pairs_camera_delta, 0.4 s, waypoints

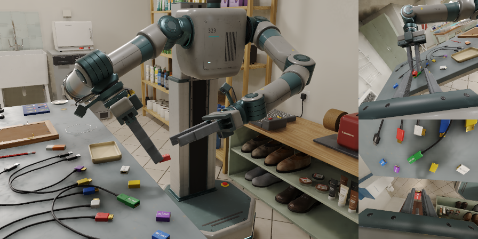R -58 92 777, 54 82 19, -20 -9 98, 21. L -1 55 820, -85 35 -39, -40 2 91, 40. Camera 418, -1 -95 -31

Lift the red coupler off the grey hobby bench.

R: position x=+17 y=-31 z=+25 rotation rx=-4.5 ry=-11.3 rz=-6.9 grip=-21
